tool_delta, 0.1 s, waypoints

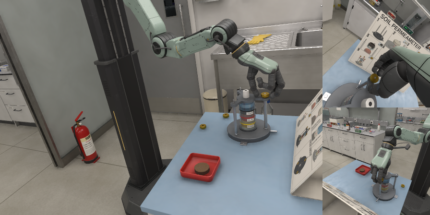R 304 392 860, 0 100 0, 86 0 -52, 36, tips 20 29 149, 31 84 150, 8 84 150, -13 49 80. Base. Camera 562, -8 40 91, 98 19 0

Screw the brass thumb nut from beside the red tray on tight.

R500500500500499501491t500505500i500494500m500494500r500500500 B500500500
